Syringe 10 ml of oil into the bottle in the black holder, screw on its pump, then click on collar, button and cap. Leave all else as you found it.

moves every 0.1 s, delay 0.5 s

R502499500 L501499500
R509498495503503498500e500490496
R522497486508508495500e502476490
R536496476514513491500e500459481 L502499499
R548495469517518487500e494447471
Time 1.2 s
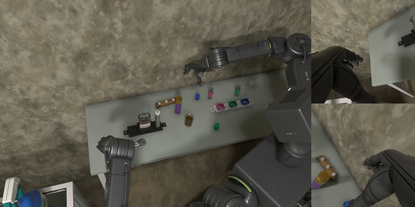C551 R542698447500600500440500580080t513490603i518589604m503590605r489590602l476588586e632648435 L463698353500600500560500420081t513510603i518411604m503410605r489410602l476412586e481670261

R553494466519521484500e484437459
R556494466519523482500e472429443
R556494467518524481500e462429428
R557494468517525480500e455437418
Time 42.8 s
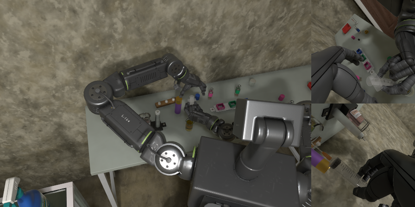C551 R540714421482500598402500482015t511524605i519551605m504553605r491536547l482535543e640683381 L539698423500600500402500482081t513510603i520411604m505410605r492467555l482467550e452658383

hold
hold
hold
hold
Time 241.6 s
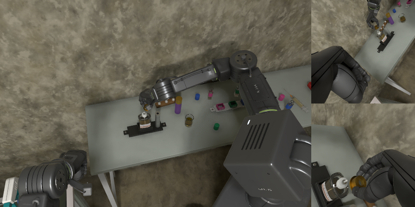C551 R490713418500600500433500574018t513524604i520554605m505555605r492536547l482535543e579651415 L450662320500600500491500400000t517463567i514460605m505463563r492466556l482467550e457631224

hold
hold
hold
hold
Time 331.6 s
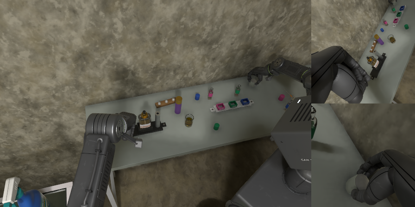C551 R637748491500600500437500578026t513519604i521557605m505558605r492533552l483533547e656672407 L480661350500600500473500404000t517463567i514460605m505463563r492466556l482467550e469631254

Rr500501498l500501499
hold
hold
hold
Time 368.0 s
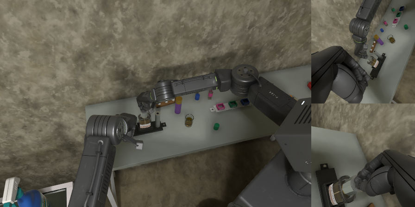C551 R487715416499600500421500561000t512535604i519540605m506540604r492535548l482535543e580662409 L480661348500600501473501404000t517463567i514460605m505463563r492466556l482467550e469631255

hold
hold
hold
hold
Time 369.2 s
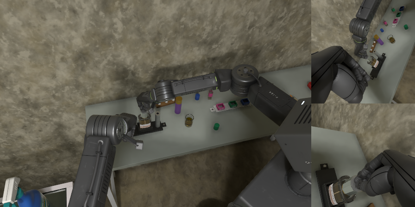C551 R487715416499600500421500561000t512535604i519540605m506540604r491536547l482535543e580662409 L480661348500600501473501404000t517463567i514460605m505463563r492466556l482467550e469631255

hold
hold
hold
hold
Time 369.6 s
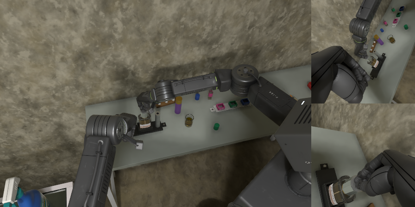C551 R487715416499600500421500561000t512535604i519540605m506540604r491536547l482535543e580662409 L480661348500600501473501404000t517463567i514460605m505463563r492466556l482467550e469631255

hold
hold
hold
hold
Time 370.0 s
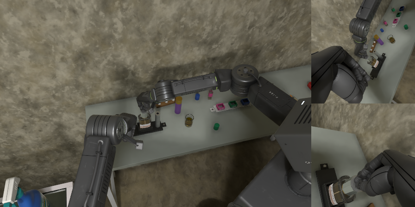C551 R487715416499600500421500561000t512535604i519540605m506540604r491536547l482535543e580662409 L480661348500600501473501404000t517463567i514460605m505463563r492466556l482467550e469631255

hold
hold
hold
hold
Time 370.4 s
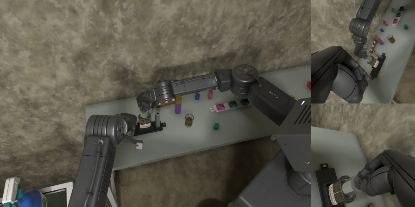C551 R487715416499600500421500561000t512535604i519540605m506540604r491536547l482535543e580662409 L480661348500600501473501404000t517463567i514460605m505463563r492466556l482467550e469631255

hold
hold
hold
hold
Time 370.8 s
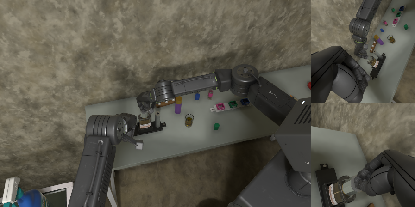C551 R487715416499600500421500561000t512535604i519540605m506540604r491536547l482535543e580662409 L480661348500600501473501404000t517463567i514460605m505463563r492466556l482467550e469631255

hold
hold
hold
hold
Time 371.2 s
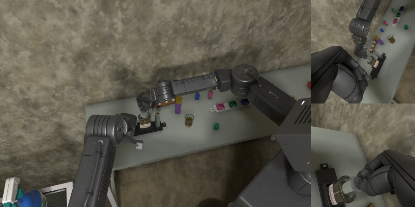C551 R487715416499600500421500561000t512535604i519540605m506540604r491536547l482535543e580662409 L480661348500600501473501404000t517463567i514460605m505463563r492466556l482467550e469631255

hold
hold
hold
hold
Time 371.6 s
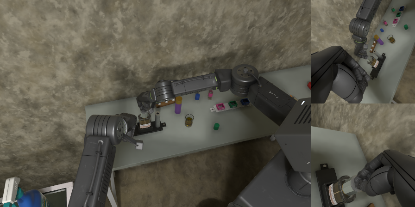C551 R487715416499600500421500561000t512535604i519540605m506540604r491536547l482535543e580662409 L480661348500600501473501404000t517463567i514460605m505463563r492466556l482467550e469631255

hold
hold
hold
hold
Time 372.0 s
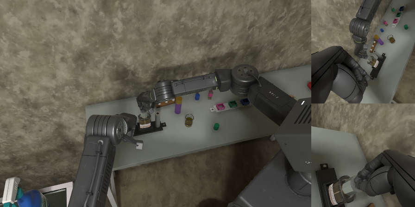C551 R487715416499600500421500561000t512535604i519540605m506540604r491536547l482535543e580662409 L480661348500600501473501404000t517463567i514460605m505463563r492466556l482467550e469631255

hold
hold
hold
hold
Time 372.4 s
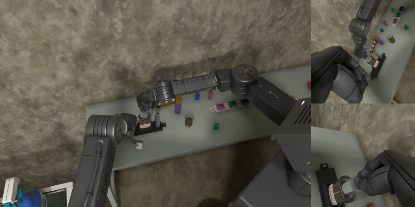C551 R487715416499600500421500561000t512535604i519540605m506540604r491536547l482535543e580662409 L480661348500600501473501404000t517463567i514460605m505463563r492466556l482467550e469631255

hold
hold
hold
hold
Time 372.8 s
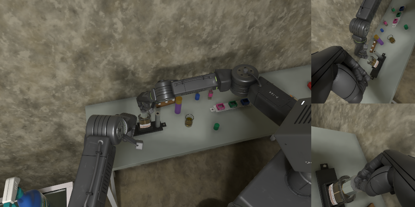C551 R487715416499600500421500561000t512535604i519540605m506540604r491536547l482535543e580662409 L480661348500600501473501404000t517463567i514460605m505463563r492466556l482467550e469631255

hold
hold
hold
hold
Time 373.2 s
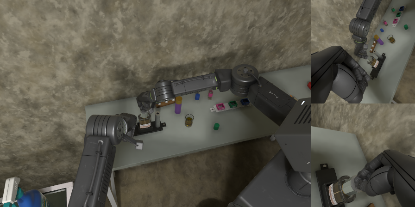C551 R487715416499600500421500561000t512535604i519540605m506540604r491536547l482535543e580662409 L480661348500600501473501404000t517463567i514460605m505463563r492466556l482467550e469631255

hold
hold
R500501502t502512496i499496499m498496498
R501485501t501498500i501509502m500508501r500500502l501498502
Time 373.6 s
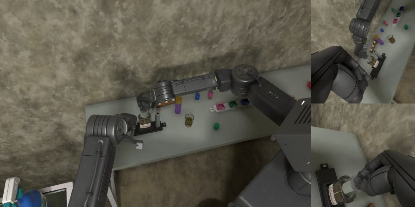C551 R487715416499600500421500561000t512535604i519540605m506540604r491536547l482535543e580662409 L480661348500600501473501404000t517463567i514460605m505463563r492466556l482467550e469631255

R502474494t500477502i502525502m500525502r500499503l501498505
R506465484t500467501i501531500m501530501r500498507
R511465468i500524499m500524500r500499504
R514468460i499516498m499515499
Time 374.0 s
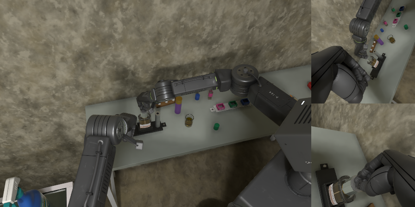C551 R487715416500600500421500561000t512535604i519540605m506540604r491536547l482535543e580662409 L480661348500600501473501404000t517463567i514460605m505463563r492466556l482467550e469631255

R512476460r500500502l500500501e499485499
R509484468l500500501e498484498
R506492480l500500501e498488498
Rr500500502l500500501e500491499
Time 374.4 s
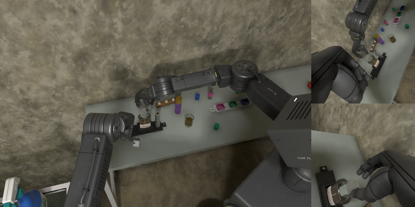C551 R487708413500600500421500562039t512513606i521565607m506565606r491534552l482533547e581658409 L479662350500600500473500404000t517463567i514460605m505463563r492466556l482467550e469631254

Rr500500501l500500501
hold
hold
hold
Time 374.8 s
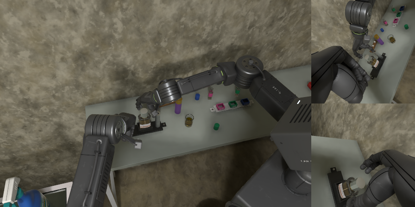C551 R490699401500600501421499562060t512503605i520576606m505575605r491534554l482533548e582653410 L480661349500600500473500404000t517463567i514460605m505463563r492466556l482467550e469631254

hold
R501501500
hold
hold
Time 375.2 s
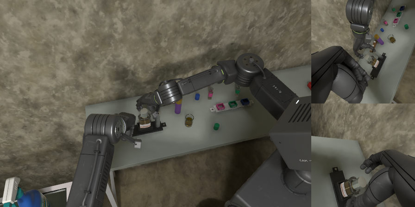C551 R491699399500600500421500562060t512503605i520576606m505575605r491534555l482533549e582650409 L480661349500600500473500404000t517463567i514460605m505463563r492466556l482467550e469631254

hold
hold
hold
hold
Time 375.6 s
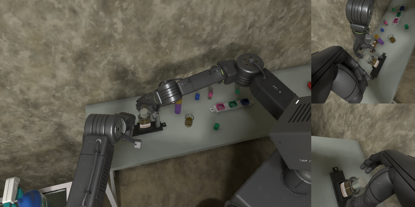C551 R491699399500600500421500562060t512503605i520576606m505575605r491534555l482533549e582651409 L479661349500600500473500404000t517463567i514460605m505463563r492466556l482467550e469631254

hold
hold
hold
hold
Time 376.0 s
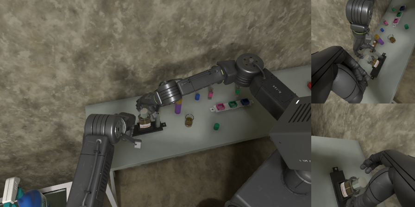C551 R491699399500600500421500562060t512503605i520576606m505575605r491534555l482533549e582651409 L480661349500600500473500404000t517463567i514460605m505463563r492466556l482467550e469631254

hold
hold
hold
hold
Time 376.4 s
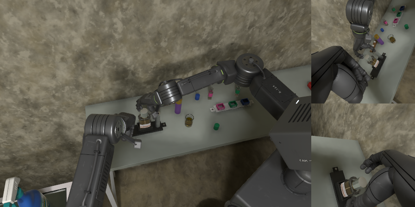C551 R491699399500600500421500562060t512503605i520576606m505575605r491534555l482533549e582651409 L479662349500600500473500404000t517463567i514460605m505463563r492466556l482467550e469631254

hold
hold
hold
hold
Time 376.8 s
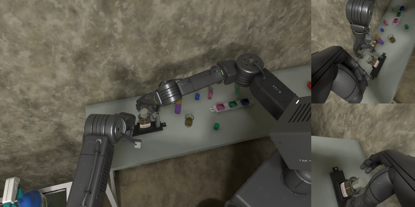C551 R491699399500600500421500562060t512503605i520576606m505575605r491534555l482533549e582651409 L479662349500600500473500404000t517463567i514460605m505463563r492466556l482467550e469631254

hold
hold
hold
hold
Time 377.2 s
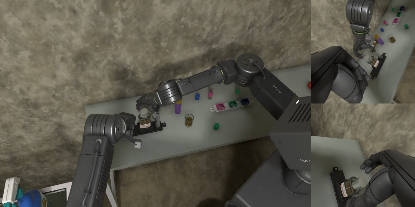C551 R491699399500600500421500562060t512503605i520576606m505575605r491534555l482533549e582651409 L480662349500600500473500404000t517463567i514460605m505463563r492466556l482467550e469631254

hold
hold
hold
hold
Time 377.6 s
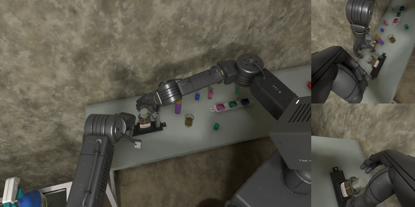C551 R491699399500600500421500562060t512503605i520576606m505575605r491534555l482533549e582651409 L479662349500600500473500404000t517463567i514460605m505463563r492466556l482467550e469631254

hold
hold
hold
hold
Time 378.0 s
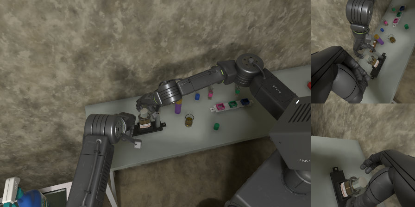C551 R491699399500600500421500562060t512503605i520576606m505575605r491534555l482533549e582651409 L479662349500600500473500404000t517463567i514460605m505463563r492466556l482467550e469631254

hold
hold
hold
hold
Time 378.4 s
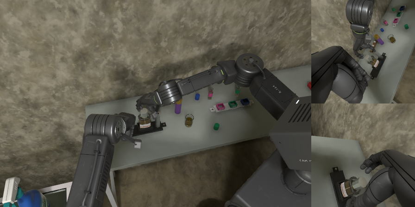C551 R491699399500600500421500562060t512503605i520576606m505575605r491534555l482533549e582651409 L479662349500600500473500404000t517463567i514460605m505463563r492466556l482467550e469631254

hold
hold
hold
hold
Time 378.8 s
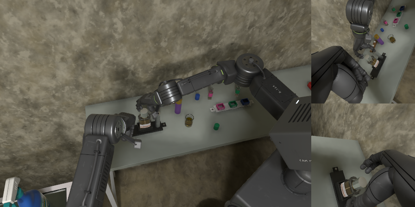C551 R491699399500600500421500562060t512503605i520576606m505575605r491534555l482533549e582651409 L479662349500600500473500404000t517463567i514460605m505463563r492466556l482467550e469631254

hold
hold
hold
hold
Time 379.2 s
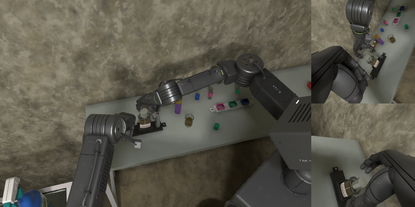C551 R491699399500600500421500562060t512503605i520576606m505575605r491534555l482533549e582651409 L480662349500600500473500404000t517463567i514460605m505463563r492466556l482467550e469631254

hold
hold
hold
hold
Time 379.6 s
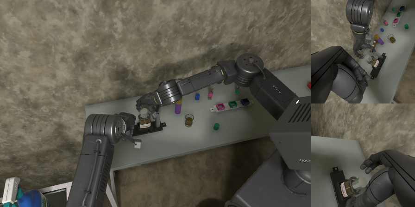C551 R491699399500600500421500562060t512503605i520576606m505575605r491534555l482533549e582651409 L479662349500600500473500404000t517463567i514460605m505463563r492466556l482467550e469631254

hold
hold
hold
hold
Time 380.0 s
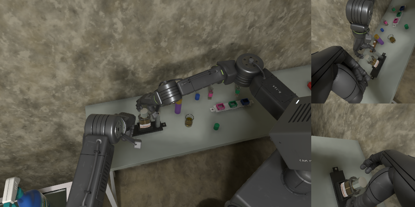C551 R491699399500600500421500562060t512503605i520576606m505575605r491534555l482533549e582651409 L479662349500600500473500404000t517463567i514460605m505463563r492466556l482467550e469631254

hold
hold
hold
hold
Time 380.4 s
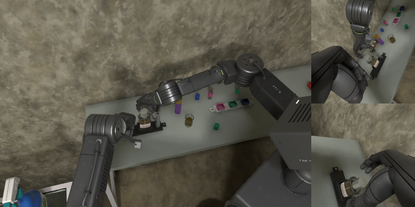C551 R491699399500600500421500562060t512503605i520576606m505575605r491534555l482533549e582651409 L479662349500600500473500404000t517463567i514460605m505463563r492466556l482467550e469631254

hold
hold
hold
hold
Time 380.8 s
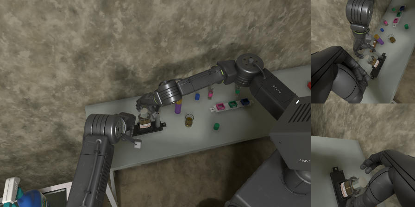C551 R491699399500600500421500562060t512503605i520576606m505575605r491534555l482533549e582651409 L479662349500600500473500404000t517463567i514460605m505463563r492466556l482467550e469631254

hold
hold
hold
hold
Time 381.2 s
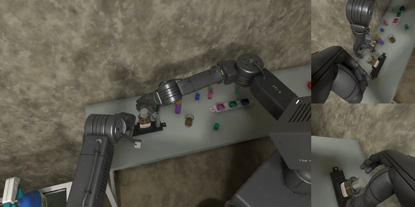C551 R491699399500600500421500562060t512503605i520576606m505575605r491534555l482533549e582651409 L479662349500600500473500404000t517463567i514460605m505463563r492466556l482467550e469631254

hold
hold
hold
hold
